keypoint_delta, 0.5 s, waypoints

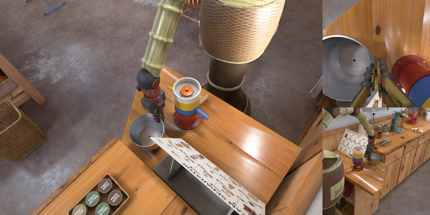R -105 827 486, 1 100 0, 67 -1 74, 2. Base. Camera 921, -9 83 55, 99 11 0

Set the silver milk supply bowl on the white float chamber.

R533314519501499501495500494 B500500500
